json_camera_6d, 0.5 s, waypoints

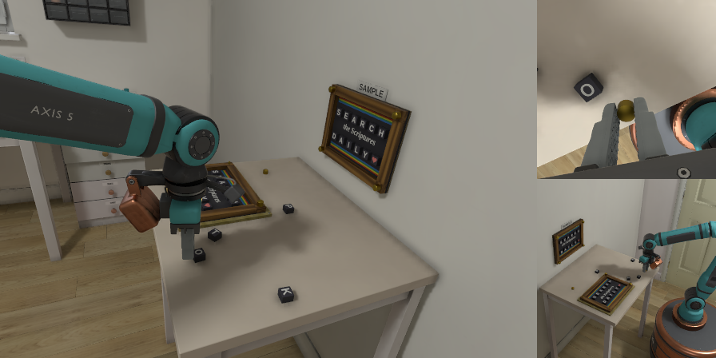R -152 131 616, -9 89 44, 15 45 -88, 16. Camera 1246, 9 -89 -45
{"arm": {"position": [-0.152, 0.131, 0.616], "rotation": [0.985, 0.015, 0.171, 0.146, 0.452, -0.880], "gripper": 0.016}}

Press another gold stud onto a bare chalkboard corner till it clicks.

{"arm": {"position": [-0.227, 0.027, 0.799], "rotation": [0.985, 0.017, 0.173, 0.147, 0.457, -0.877], "gripper": 0.000}}
